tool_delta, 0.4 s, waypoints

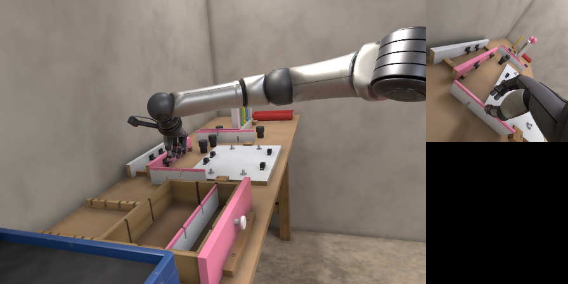R -143 262 832, -17 98 12, 34 -6 94, 19, tips 12 24 104, 19 56 106, 5 55 106, -9 34 55. Base. Camera 1135, -3 27 96, 100 10 0

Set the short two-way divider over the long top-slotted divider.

R491500550502501502501t500500500i500500500m500500500r500500500 B500500500
